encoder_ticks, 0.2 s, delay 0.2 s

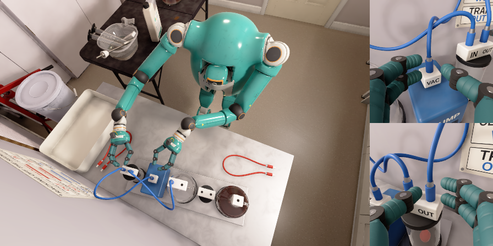R joints 45 44 -10 80 79 -30 58, 715 -267 202, 86 49 -15, 49 -87 1, 23, tips 0 -20 146, 12 20 147, -12 19 146. L joints 53 -5 -25 81 -23 -47 122, 662 -105 183, 94 -29 -19, -31 -95 -6, 23, tips 0 21 146, 12 -19 146, -12 -19 147. Torso joints 471. Base. Camera 746 148 1006, -35 -24 -90, -37 92 -10
2558,2544,1931,2956,2949,1707,2709,23,0,-20,146,12,20,147,-12,19,146,2654,1988,1762,2973,1782,1515,3440,23,0,21,146,12,-19,146,-12,-19,147,471,0,0,2048

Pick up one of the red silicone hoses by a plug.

2568,2641,1917,3046,2860,1574,2903,30,0,-24,146,12,23,147,-12,23,146,2653,1987,1762,2972,1782,1515,3440,23,0,21,146,12,-20,146,-12,-20,147,471,0,0,2048
